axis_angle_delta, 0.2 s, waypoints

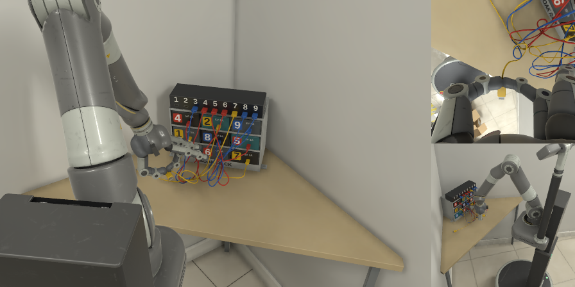R 505 20 166, 14 -28 -95, 46 -83 31, 0, tips 0 -13 158, 30 115 166, 0 7 160, -30 117 163. Base. Camera -419 -239 955, 80 10 -59, 12 -99 -1

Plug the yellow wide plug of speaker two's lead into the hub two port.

position: 2.0 0.8 3.6; rotation: 0.07 0.02 1.00 33.2; gripper: 0.0; thumb: 0.0 0.3 -0.2; index: 0.0 0.6 -0.5; middle: 0.0 -0.5 -0.3; ring: 0.0 0.0 0.0
base: 0.0 0.0 0.0
